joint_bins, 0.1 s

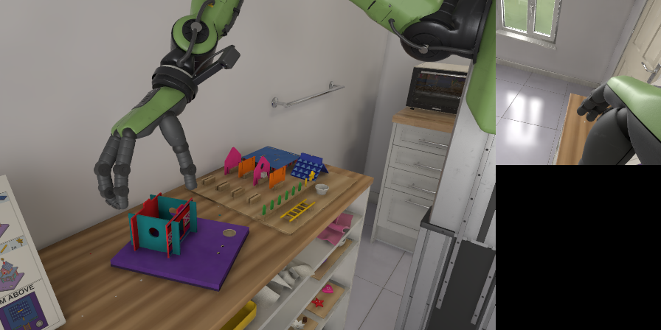R joints -39 130 100 1 149, 572 -359 1218, 12 31 -94, 98 -17 7, 89, tips 15 -5 124, 21 99 126, 4 99 125, -12 99 122. Torso joints 884. Base. Camera 838 -5 1439, -73 -56 -39, -62 79 3

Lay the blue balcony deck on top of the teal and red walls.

128 128 128 128 128 235 128 128 128 128 128 128 128 128 128 128 128 128 128 103 128 128
